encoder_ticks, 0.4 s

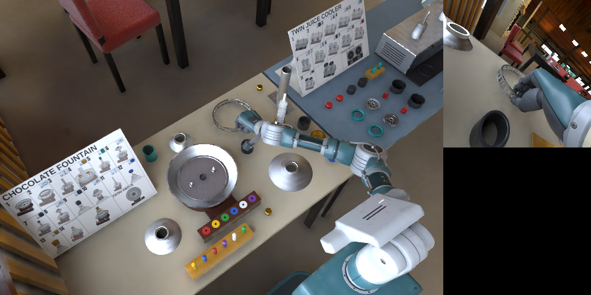R joints 49 41 -60 81 16 -41 55, 713 -201 37, 36 0 -93, 93 1 36, 0, tips 16 39 124, 22 55 126, 4 53 125, -12 54 122, -27 51 109. Torso joints 607. Base. Camera 94 300 1222, 43 -28 -86, -58 -81 -3
2602,2515,1364,2973,2228,1578,2677,0,16,39,124,22,55,126,4,53,125,-12,54,122,-27,51,109,607,0,0,2048

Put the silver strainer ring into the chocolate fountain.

2698,2592,1326,3084,2418,1566,2547,0,17,54,118,21,45,121,4,50,123,-12,51,121,-28,51,109,606,0,0,2048
